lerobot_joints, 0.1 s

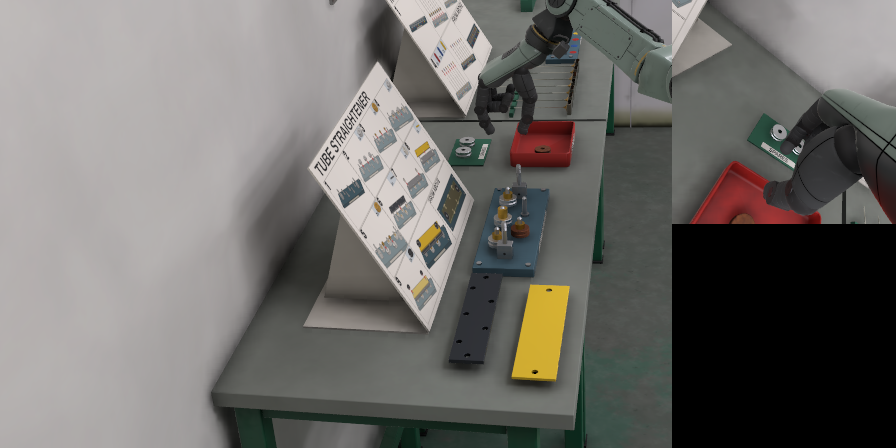R joints 38 26 81 27 -82 -46, 628 -302 913, -1 0 -100, 99 17 -1, 24, tips 19 26 149, 20 87 150, 8 52 90, -13 48 79. Torso joints 713. Base. Camera 35 1573 1749, 41 -79 -46, -91 -41 -11
{"j1.pos": 38.5, "j2.pos": 26.3, "j3.pos": 80.6, "j4.pos": 27.0, "j5.pos": -81.8, "j6.pos": -46.1, "grip.pos": 21, "thumb_x.pos": 18.9, "thumb_y.pos": 26.3, "thumb_z.pos": 148.9, "index_x.pos": 19.6, "index_y.pos": 86.8, "index_z.pos": 149.9, "middle_x.pos": 8.2, "middle_y.pos": 52.0, "middle_z.pos": 89.8, "ring_x.pos": -13.1, "ring_y.pos": 48.4, "ring_z.pos": 79.5, "t1.pos": 713.4, "forward.pos": 0.0, "left.pos": 0.0, "turn_left.pos": 0.0}

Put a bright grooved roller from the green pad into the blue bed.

{"j1.pos": 35.1, "j2.pos": 30.6, "j3.pos": 72.6, "j4.pos": 26.0, "j5.pos": -76.7, "j6.pos": -45.0, "grip.pos": 21, "thumb_x.pos": 19.1, "thumb_y.pos": 26.2, "thumb_z.pos": 148.9, "index_x.pos": 19.5, "index_y.pos": 86.7, "index_z.pos": 150.1, "middle_x.pos": 8.1, "middle_y.pos": 52.0, "middle_z.pos": 90.0, "ring_x.pos": -13.1, "ring_y.pos": 48.3, "ring_z.pos": 79.6, "t1.pos": 713.4, "forward.pos": 0.1, "left.pos": 0.0, "turn_left.pos": 0.0}
